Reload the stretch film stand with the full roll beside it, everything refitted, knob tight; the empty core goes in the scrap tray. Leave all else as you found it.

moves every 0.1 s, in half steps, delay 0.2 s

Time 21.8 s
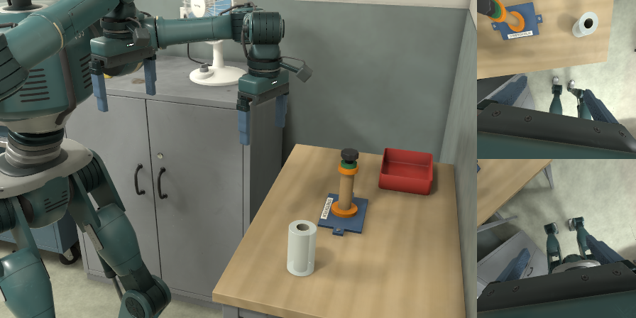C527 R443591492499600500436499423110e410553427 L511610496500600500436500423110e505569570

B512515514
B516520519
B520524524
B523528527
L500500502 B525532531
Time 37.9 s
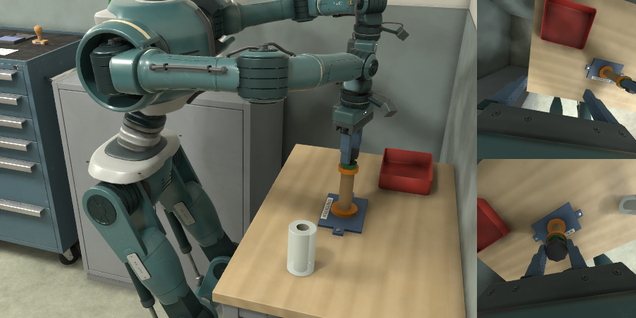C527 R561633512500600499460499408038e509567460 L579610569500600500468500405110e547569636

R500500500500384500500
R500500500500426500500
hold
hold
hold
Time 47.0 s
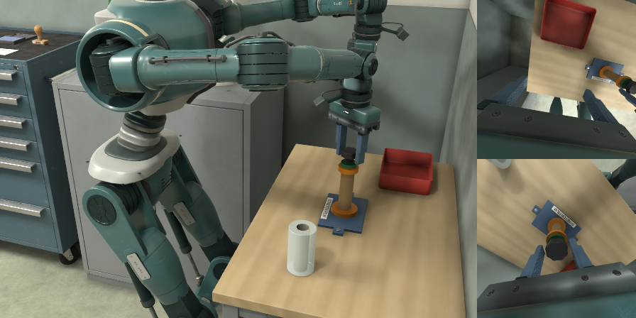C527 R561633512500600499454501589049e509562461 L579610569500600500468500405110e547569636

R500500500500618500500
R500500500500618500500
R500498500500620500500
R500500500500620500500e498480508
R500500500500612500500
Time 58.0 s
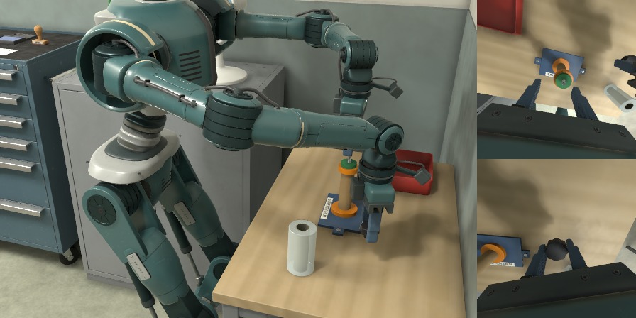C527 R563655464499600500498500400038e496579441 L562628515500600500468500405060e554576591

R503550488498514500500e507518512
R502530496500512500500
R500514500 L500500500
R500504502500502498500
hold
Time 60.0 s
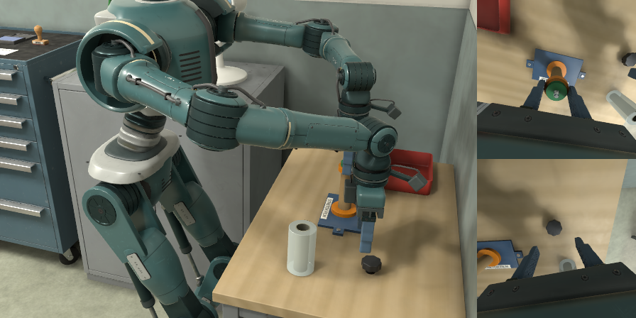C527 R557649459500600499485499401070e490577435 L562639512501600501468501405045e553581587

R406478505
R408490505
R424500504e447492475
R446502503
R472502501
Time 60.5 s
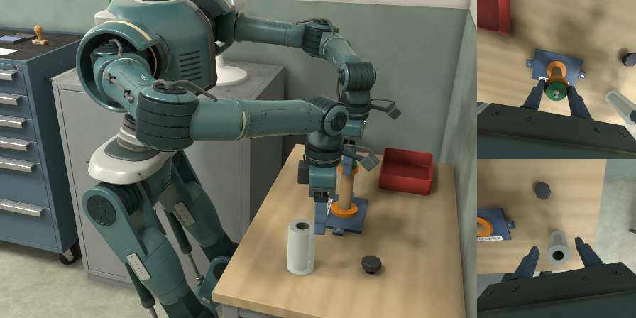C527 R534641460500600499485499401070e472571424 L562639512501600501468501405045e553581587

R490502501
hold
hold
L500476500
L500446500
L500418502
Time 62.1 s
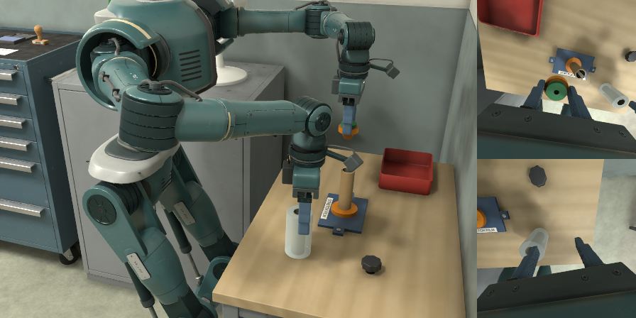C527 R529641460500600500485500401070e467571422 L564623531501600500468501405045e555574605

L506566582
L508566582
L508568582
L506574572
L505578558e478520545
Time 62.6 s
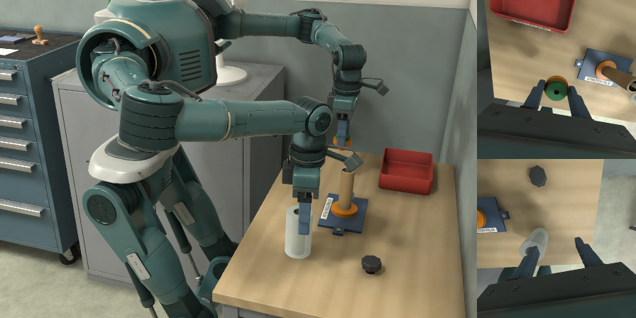C527 R529641460500600500485500401070e467570422 L566641553501600500468501405045e551582626

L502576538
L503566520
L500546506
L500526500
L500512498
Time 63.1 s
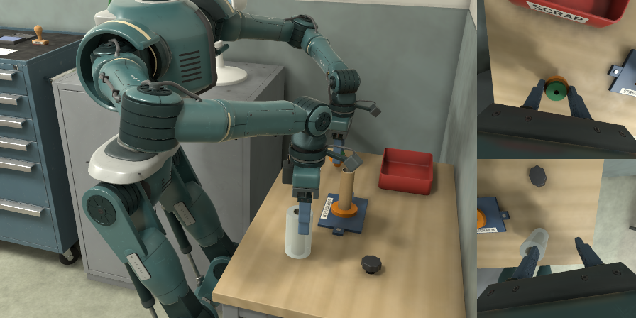C527 R529641461500600500485500401070e467571422 L567660566501600501468501405045e546588636

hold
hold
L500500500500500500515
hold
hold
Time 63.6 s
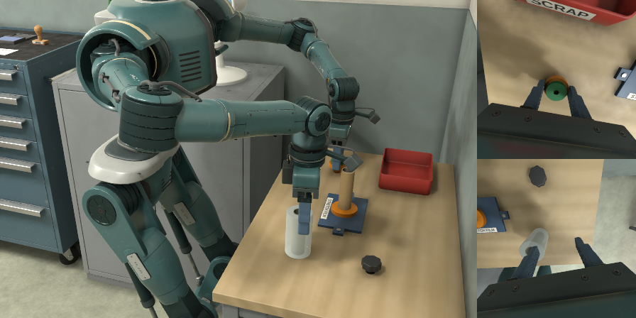C527 R529641460500600500485500401070e467571422 L567664566501600501468501405045e546590635

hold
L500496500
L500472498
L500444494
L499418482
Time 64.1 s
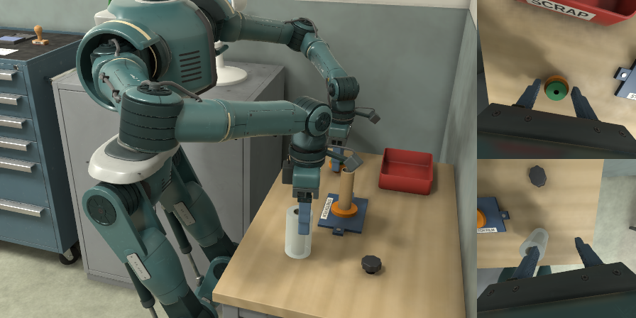C527 R529641460500600500485500401070e467571422 L567663566501600501468501405060e546590635

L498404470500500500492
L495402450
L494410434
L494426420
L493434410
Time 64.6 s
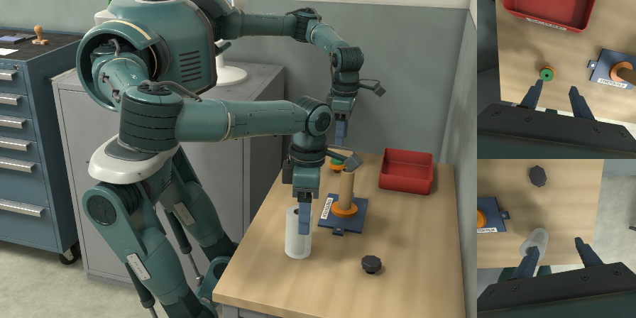C527 R529641461500600500485499401070e467571422 L567640558501600500468501405052e549582632

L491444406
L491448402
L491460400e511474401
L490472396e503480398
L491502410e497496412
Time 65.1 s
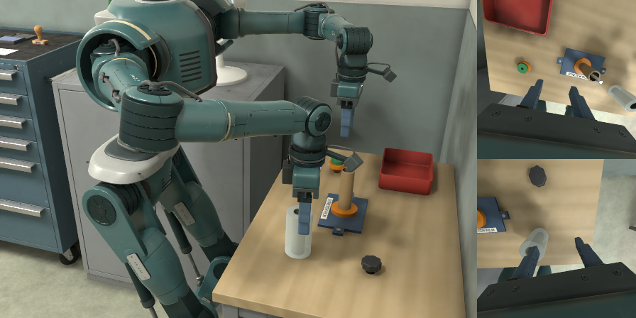C527 R529641461500600499485499401070e467571422 L564624533501600501468501405052e554575610

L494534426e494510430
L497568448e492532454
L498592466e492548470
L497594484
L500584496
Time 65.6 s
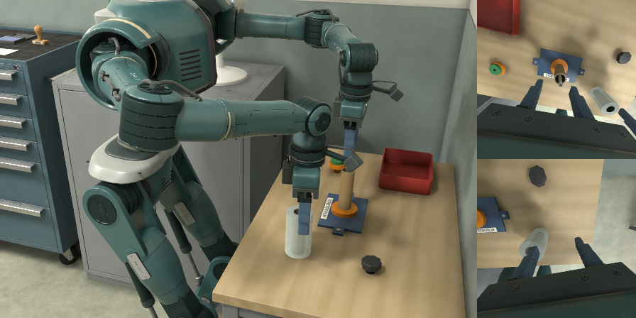C527 R529641460500600500485499401070e467570422 L562631513501600501468501405052e553576589

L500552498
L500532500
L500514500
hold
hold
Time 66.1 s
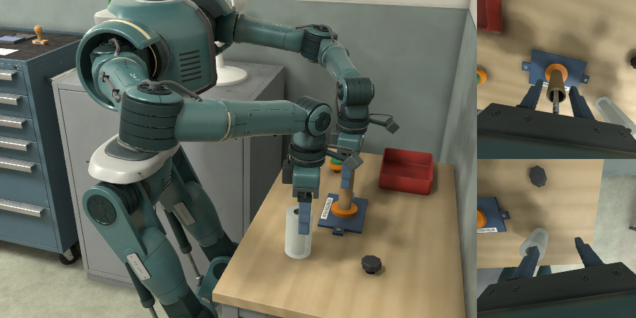C527 R529641461500600500485500401070e467571422 L562647512501600501468501405052e552585586

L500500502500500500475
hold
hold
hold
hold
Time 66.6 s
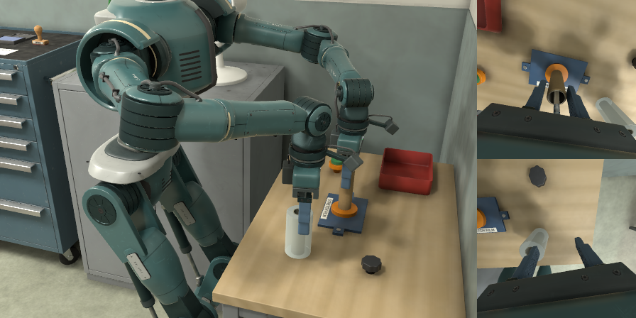C527 R529641460500600500485500401070e467571422 L562648512501600500468501405036e552585586

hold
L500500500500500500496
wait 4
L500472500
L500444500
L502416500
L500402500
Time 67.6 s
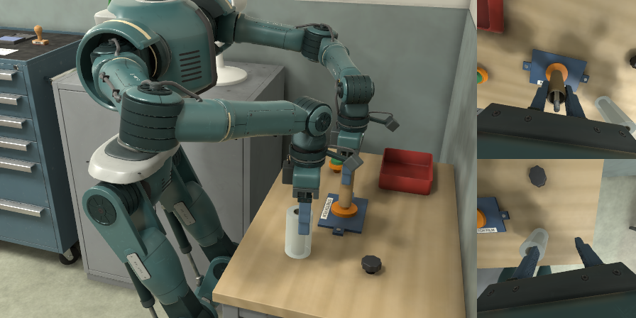C527 R529641460500600500485500401070e467571422 L562644512501600500468501405031e552584587

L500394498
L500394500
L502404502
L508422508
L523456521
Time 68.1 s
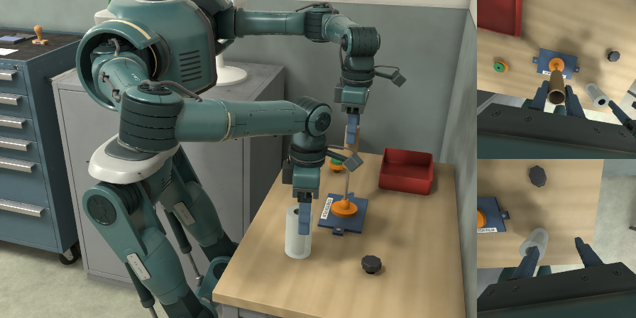C527 R529641460500600500485500401070e467571422 L562618512501600500468501405031e553572587

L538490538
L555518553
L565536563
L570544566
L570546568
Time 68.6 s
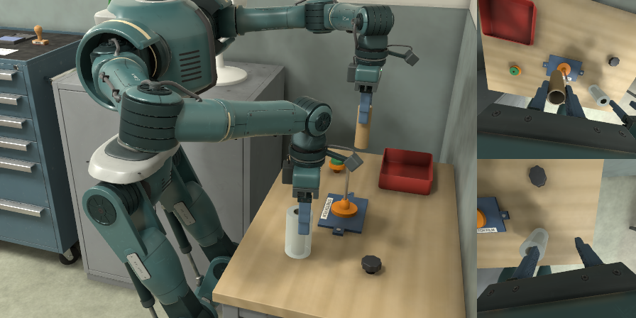C527 R529641461500600500485500401070e467571422 L572612521501600500468501405031e554567592

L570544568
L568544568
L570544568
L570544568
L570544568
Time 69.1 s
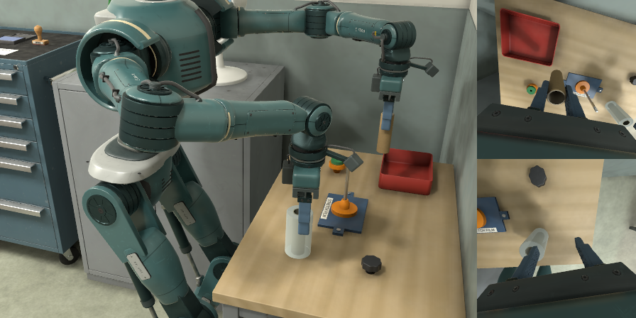C527 R529641460500600500485500401070e467571422 L590624539500600500468500405031e555573605

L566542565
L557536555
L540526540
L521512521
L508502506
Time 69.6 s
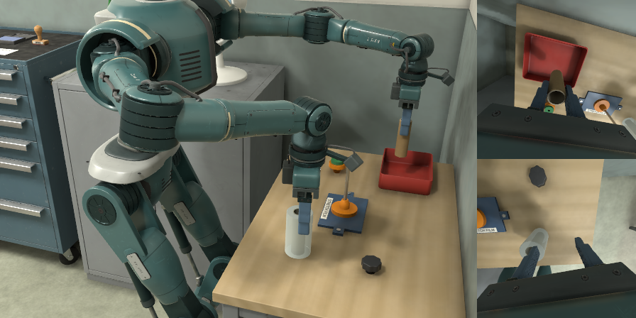C527 R529641461500600500485499401070e467571422 L607635556500600500468500405031e554578609

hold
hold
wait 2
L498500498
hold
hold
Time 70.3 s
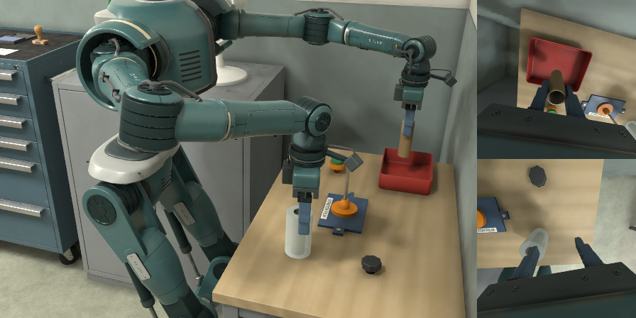C527 R529641460500600500485500401070e467571422 L609636557501600501468501405031e554579609

hold
R499486520500500500518 L500526500
R498476542 L500554500
R499480556 L500566500
R499498556 L500560500
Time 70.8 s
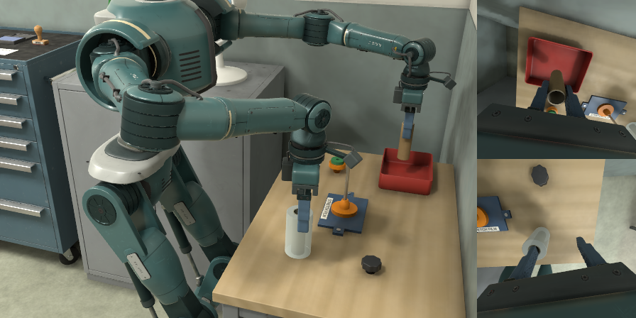C527 R529640463500600500485500401081e467570422 L608639557500600501468501405031e554580609

R500528546 L500546500
R500554534 L500530500
R499564518 L500514500
R500560506e512518505
R500544500e506512504
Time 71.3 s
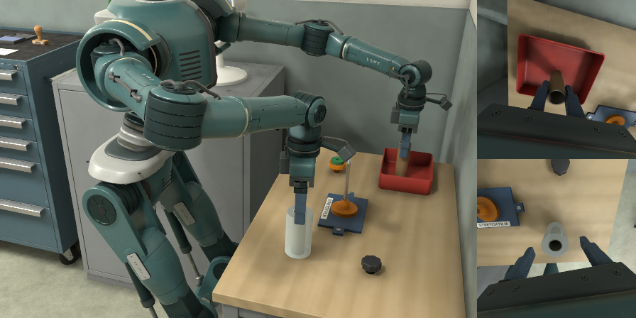C527 R529645475500600499485499401088e475572426 L609651557500600501468501405031e554586608

R500528500
R500512498
hold
hold
R500500500500500500462
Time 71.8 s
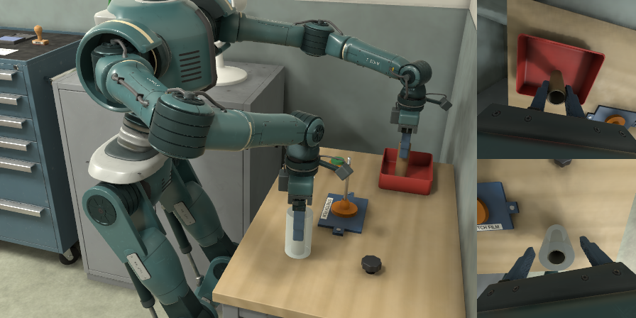C527 R529654475500600499485499401088e477576427 L609651557501600501468501405031e554586608

hold
hold
hold
hold
hold
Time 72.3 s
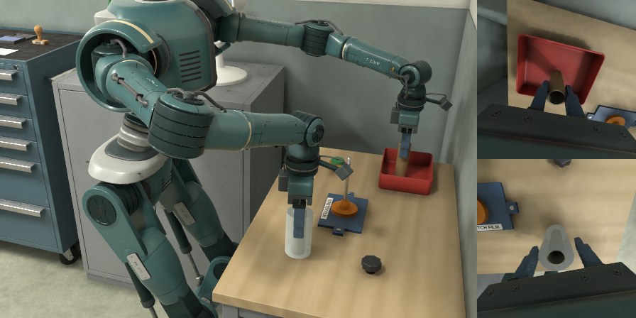C527 R529654475500600499485499401064e477576427 L609651557501600501468501405031e554586608

hold
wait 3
L500502500500500500515
hold
hold
hold
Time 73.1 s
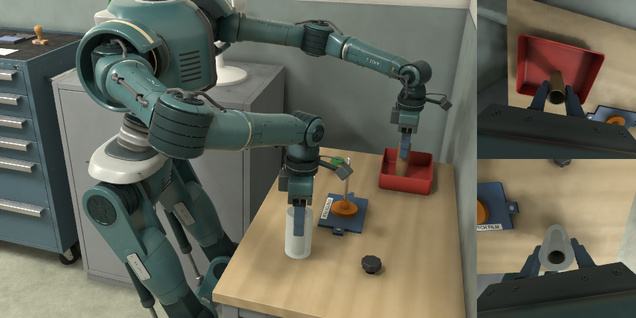C527 R529654475500600499485499401055e477576427 L608651557501600501468501405036e554586608

R502486502 L500484500500500500514
R502458502 L500456500
R506428508 L494426502
R513406517 L482406505
R524398531 L464412508
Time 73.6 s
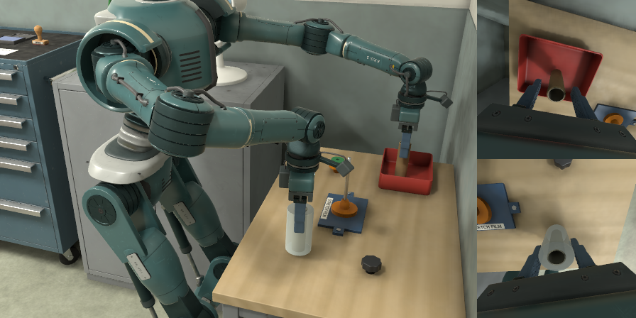C527 R529650475500600499485499401055e477574426 L609648557501600501468501405060e554584608

R534402542 L445438511
R545416554e552460539 L425476516
R553430563e561460551 L407508519
R560440573e567466562 L395532522
R564452579e568476570 L393546522
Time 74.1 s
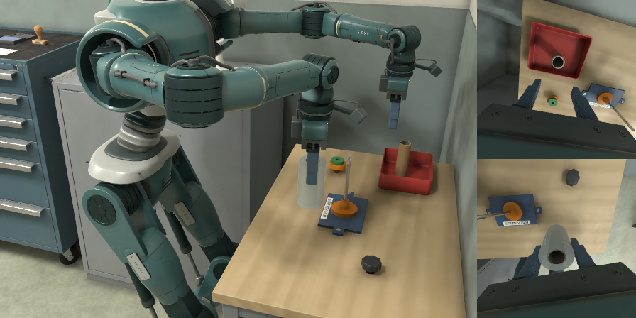C527 R537626484500600499485499401055e484564431 L597630559501600501468501405060e553577620

R568458580e566478579 L401556521
R568464578 L413572519
R560468571 L439576511
R547474558 L464572506
R530484534 L486548503
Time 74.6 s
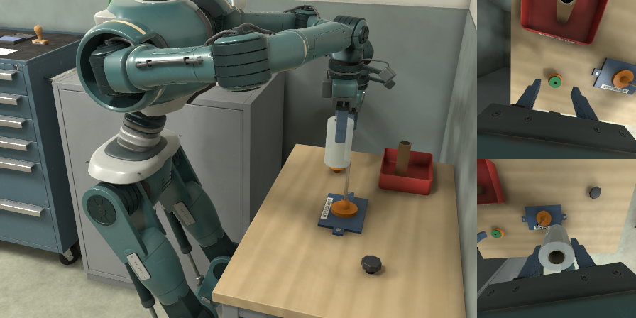C527 R554613504499600499485499401055e501557451 L572642565502600501468501405060e547582636

R515492515502500500500 L496522500
hold
L500500498
hold
L500500500
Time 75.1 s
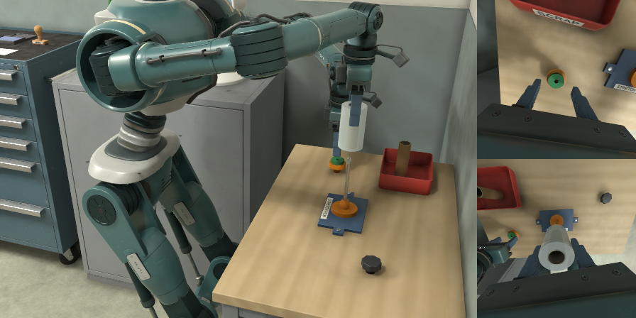C527 R561610512499600500485500401055e507556460 L567653566501600501468501405060e546586637

hold
L502500502
hold
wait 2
R500518498 L500526500
R502540496 L500550500498500500500
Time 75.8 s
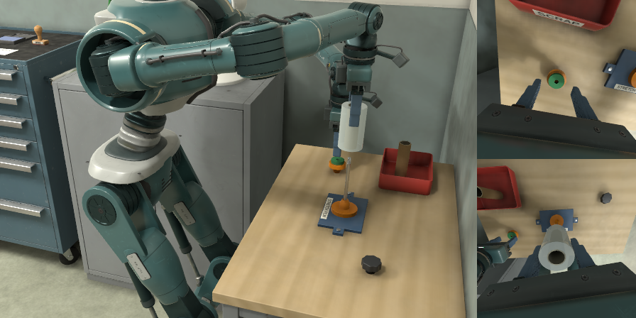C527 R561610512499600500485500401055e507556460 L568653566501600501468501405060e546586637

R504566496 L498556500
R502582500 L500542500500500500460e502510492
R500592500 L500524500500500500460
R500594500 L500508500500500500460
R500588500 L500500500500500500460
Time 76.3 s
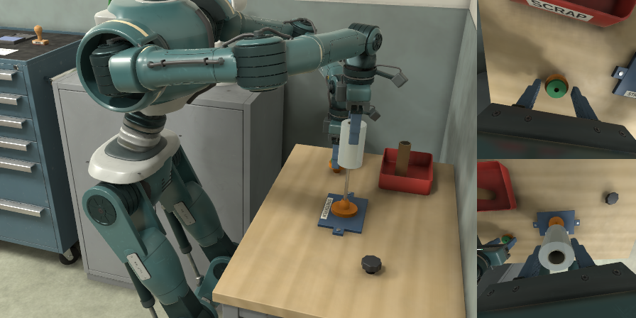C527 R562622511499600500485500401055e508562459 L567663566501600500468500405060e545590636

R500578500 L500500500500500500490
R500558500 L500500500500500500490
R500540500 L500500500500500500490
R500530500
R500526500
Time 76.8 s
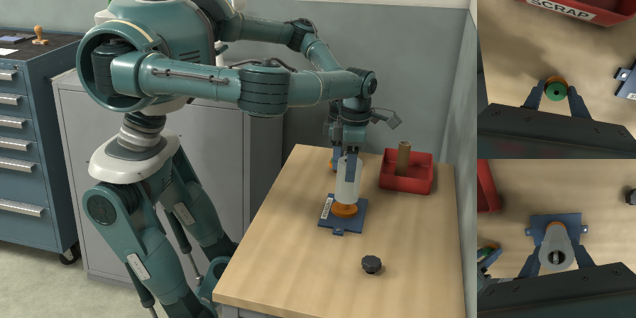C527 R561644511499600500485500401055e509574460 L568664566501600500468500405045e546590636

R500516500
R500506500
hold
hold
R500504498498500500515
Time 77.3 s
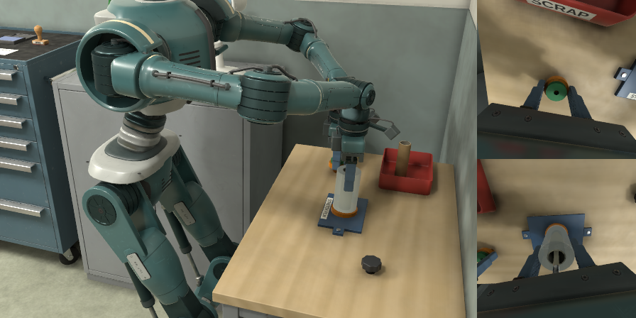C527 R561649512500600500485500401055e509577461 L567664566501600500468500405045e546590636

hold
R500502500500500500500
hold
R500486500 L500486498
R500460500 L500462498
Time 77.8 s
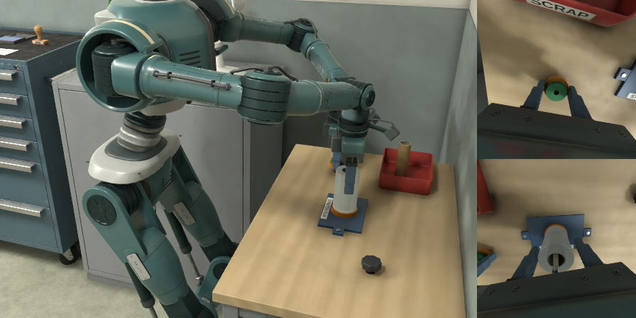C527 R561650511500600499485499401070e510577461 L568664566501600500468500405045e546590636

R500430498 L500434492
R500408492e493446490 L497412484
R501408480 L496404470
R502422462 L496404454
R503454442500500500484 L495414438
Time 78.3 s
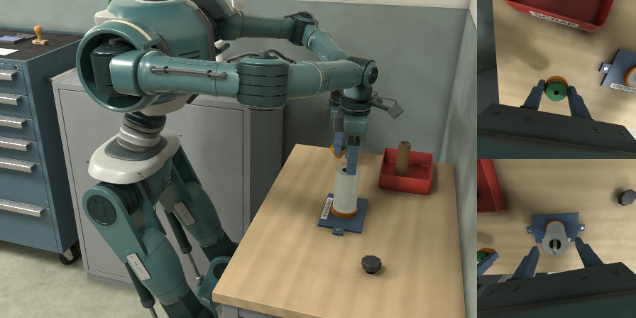C527 R562634510500600499485499401070e509570459 L567649563501600500468500405045e546586636

R504488422 L494426428
R505520412 L494438418
R507542407 L493448410
R507556409 L491456406
R507560409 L491458404
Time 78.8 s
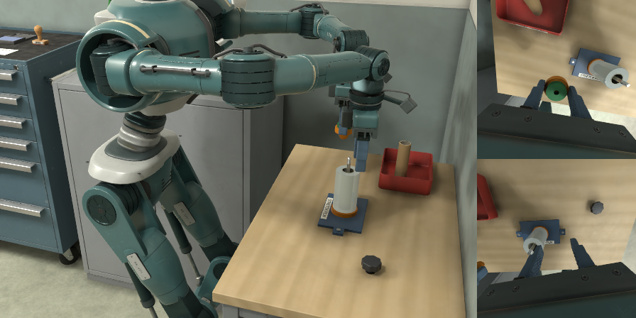C527 R562629492500600499485499401054e503565450 L566628545501600500468500405045e552578622

R505562410 L493460402
R505560412 L493462404
R506562416 L491466414
R506566422 L492472432
R505566442 L496484458
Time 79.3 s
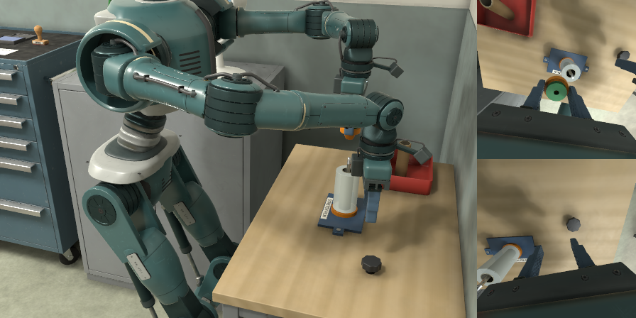C527 R564645468500600500485500401054e496574441 L563618520500600500468501405045e554572597

R502560470 L499494482
R501544488
R500520498
R500504500
hold
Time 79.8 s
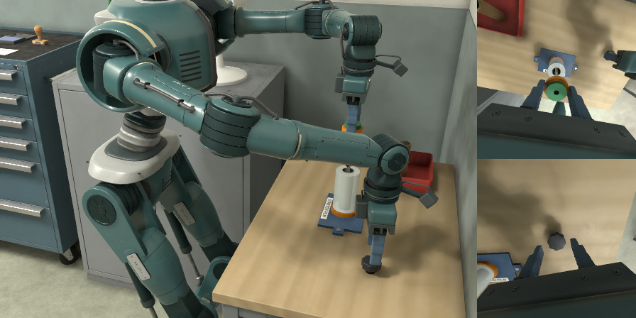C527 R564659458500600500485500401054e495582441 L562615512501600500468500405045e553570586

hold
R500520500 L502520500
R500540500 L502542500
R500546500 L500556500
R500536500500500500460 L500556500
R500520500500500500460 L500554500
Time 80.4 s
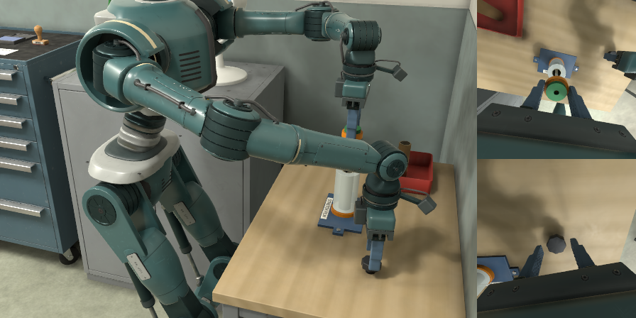C527 R564664458500600500485500401054e495584441 L562619512501600500468500405045e553572587

R500506500500500500460 L500552500
R500500500500500500460 L500548500
R500500500500500500490 L500540500
R500500500500500500490 L500534500
R500500500500500500490 L500530500
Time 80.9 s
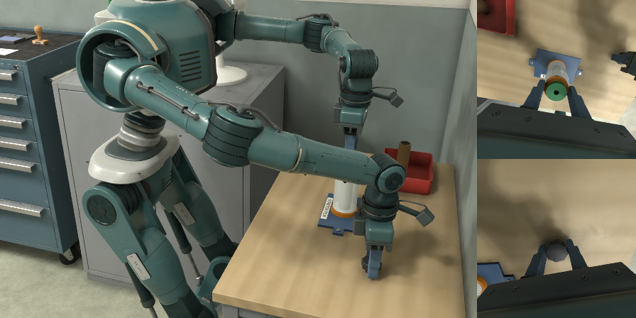C527 R564669458500600500485500401038e496587443 L562633512501600500468500405045e553579587

L500518500
L500506500
hold
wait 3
L500502500500500500515
hold
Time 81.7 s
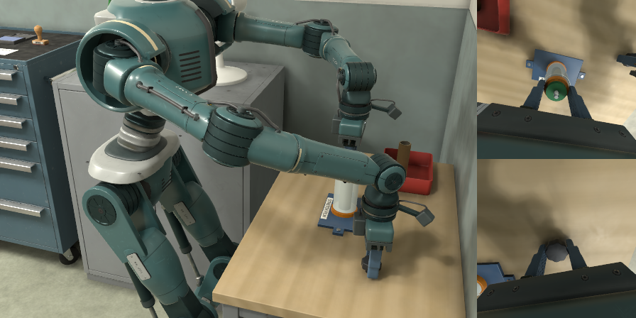C527 R564669458500600500485500401038e496587443 L562639512501600500468500405045e553582587

hold
hold
hold
hold
R500486500500496500500 L500486502500500500540
R500462502500492500500e498472492 L502464504500500500540
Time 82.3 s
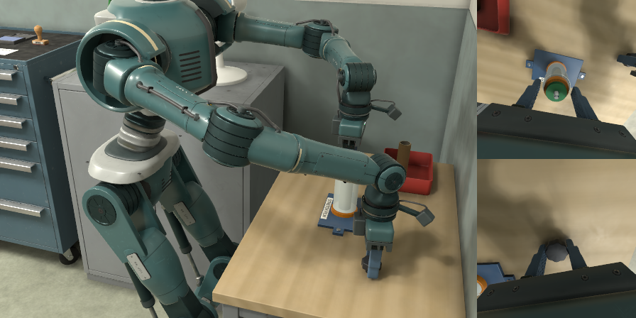C527 R564669458500600500485500401038e496587443 L562639512501600500468500405060e553582587

R500434508500486500500 L507442512500500500540
R497414518500482500500 L513426525500500500540
R496406532500482500500 L524428543
R496406546500480500500 L535442560
R497416560500480502500 L542464574
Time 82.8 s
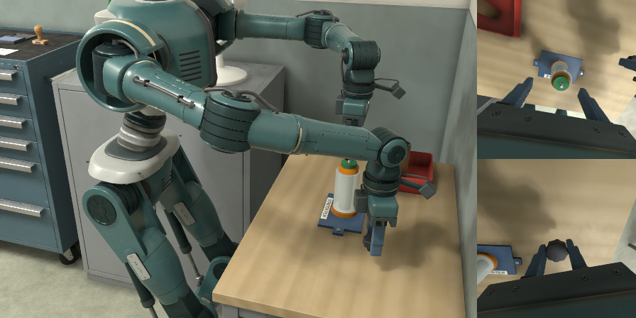C527 R564654460500600500496500400038e495580440 L564626516501600500468500405093e554576590

R496428572500480502500 L548482582
R494438584500480500500 L549496588
R495450590500480500500 L549502588
R495458594500480500500 L549502586
R493462597500482500500 L549502584
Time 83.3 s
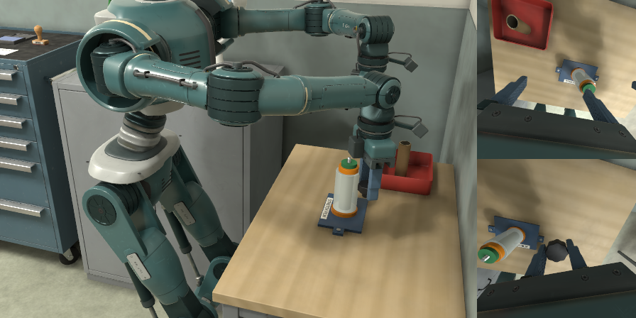C527 R563634479500600499514499401038e497570443 L576619536501600500468500405110e555572606

R493464598500480500500 L544502576
R493466598500480502500e531474552 L533502558
R495470588502482502500e527478549 L522500537
R496476566500484500500 L509500516
R498484540500488500500
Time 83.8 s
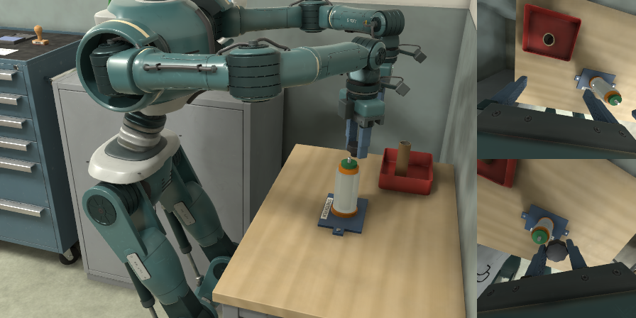C527 R562624504499600499532499405038e505564454 L587620555500600500468500405110e553573621

R499494516
R500500504502500500500
hold
hold
hold
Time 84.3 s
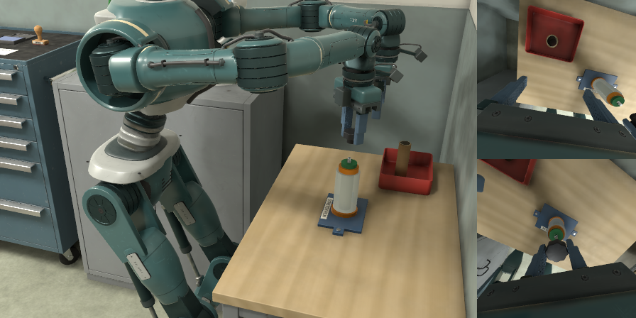C527 R562621512500600500538500407038e508562460 L588620556500600500468500405110e552573622

R500514500
R500530502
R500538502
R500538500
R500530500
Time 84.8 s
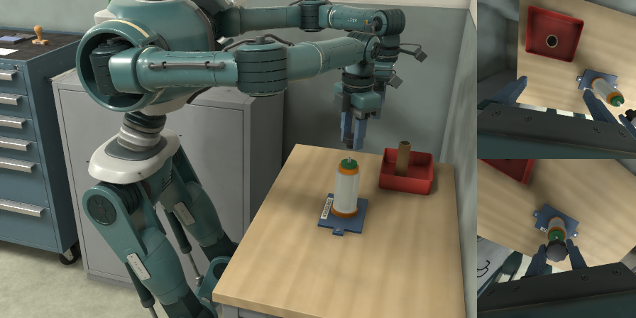C527 R561625512500600500538500407038e508564460 L588620556500600500468500405110e552573622

R500522500
R500516500
R500516500
R500510500
hold
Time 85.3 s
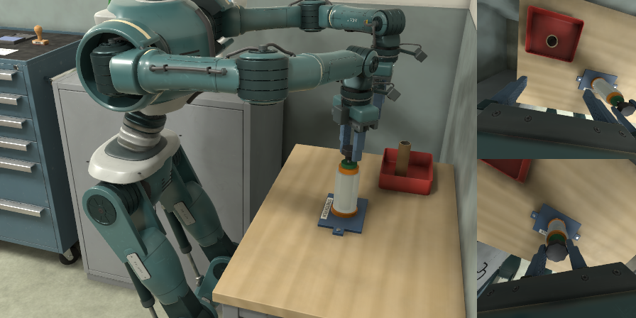C527 R561632512500600500538500407038e509567460 L588620556500600500468500405110e552573622

hold
R500502500500550500500
R500502500500600500500
R500502500500622500500
R500502500500622500500
R500502502502624500500e500490502
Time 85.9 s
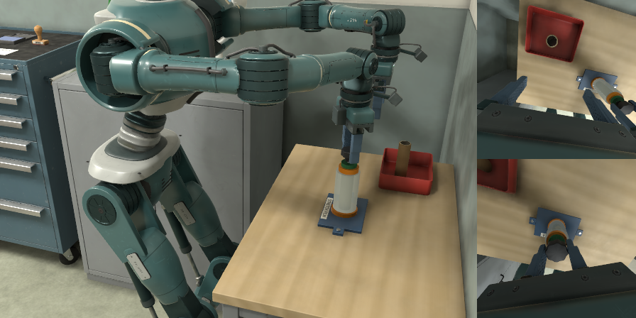C527 R561633512500600499504499400038e509568460 L588620556500600500468500405110e552573622

R500502502502624500500
R502502502502624500500
R502502502502624500500 L502500500
R502502504502624500500
R502502504502626500500
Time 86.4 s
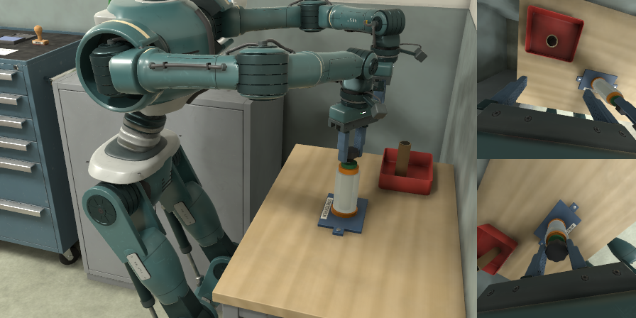C527 R561633512500600499412499452038e509565460 L588620556500600500468500405110e552573622

R502502504502624498500e502486506
R504502504500624498500
R504502504500622500500
R504502504502624498500
R506502504502624498500
